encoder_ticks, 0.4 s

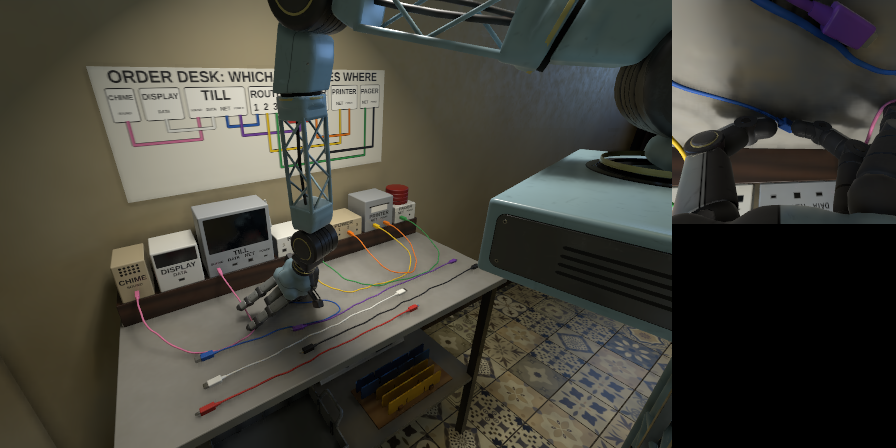R joints -19 69 -3 111 10 -29 -77, 702 150 810, 50 2 -87, 6 100 6, 16, tips 0 -21 158, 30 125 157, 0 19 160, -30 126 156. Torso joints 734. Base. Camera 67 530 1366, 68 -62 -40, -68 -73 -2
1832,2836,2010,3310,2160,1715,1177,16,0,-21,158,30,125,157,0,19,160,-30,126,156,734,0,0,2048

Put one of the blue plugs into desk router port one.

1829,2823,2008,3323,2158,1717,1175,19,0,-22,158,30,124,157,0,20,160,-30,124,157,734,0,0,2048
